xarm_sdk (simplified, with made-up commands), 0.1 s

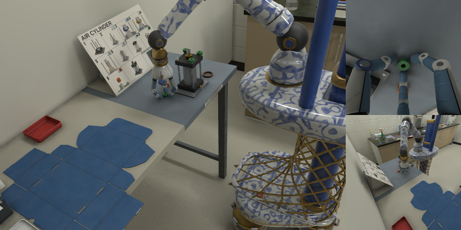R 495 248 837, -1 0 -100, 100 7 -1, 35, tips 0 -25 146, 22 13 146, -22 13 147. Base. Camera -215 1106 1580, 49 -62 -61, -82 -56 -10
arm.set_servo_cartesian([495.3, 248.4, 836.5, -179.5, 0.2, 94.0])
arm.set_gripper_position(208)
arm.move_thumb(0.0, -25.0, 146.3)
arm.move_index(22.0, 12.5, 146.4)
arm.move_middle(-22.4, 12.8, 147.0)
base.move(0.0, 0.0, 0.0)

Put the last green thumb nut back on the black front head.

arm.set_servo_cartesian([495.3, 247.6, 836.1, -179.8, 0.1, 94.0])
arm.set_gripper_position(206)
arm.move_thumb(0.0, -25.2, 146.2)
arm.move_index(21.6, 12.9, 146.3)
arm.move_middle(-22.5, 12.9, 147.0)
base.move(0.1, 0.0, 0.0)
